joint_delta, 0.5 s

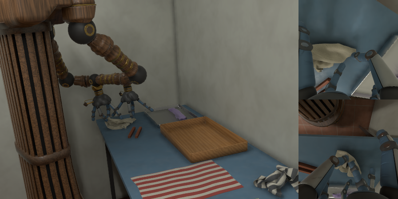R joints -6 53 -98 92 44 -91 77, 418 227 70, 15 -7 -99, 90 43 11, 0, tips 0 -10 180, 119 0 176, 0 10 180, -119 0 176. L joints 58 41 -96 99 40 -88 -93, 615 196 51, 6 -4 -100, 71 71 1, 34, tips 0 27 179, 144 0 159, 0 -27 179, -146 0 158. Torso joints 512. Base. Camera -580 -1548 725, 59 76 -26, 77 -63 -8

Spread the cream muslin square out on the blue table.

Rt500510494i500500500m500488494r501500500 L513475489483480517527501t500500500i503500497m500500500r501500500 B500500500
